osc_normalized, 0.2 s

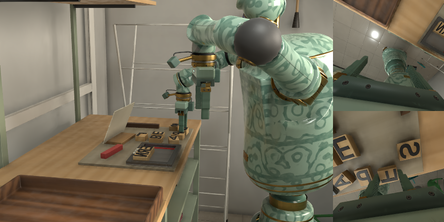R 329 -405 42, 0 -1 -100, -31 -95 1, 50. L 333 185 254, 0 0 -100, 0 -100 0, 110. Camera 485 1246 494, -5 -97 -22, -100 5 0

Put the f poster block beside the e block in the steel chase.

[0.016, 0.024, 0.108, 0.002, 0.003, 0.028, 0.24, 0.000, 0.000, 0.000, 0.000, 0.000, 0.000, -1.00]
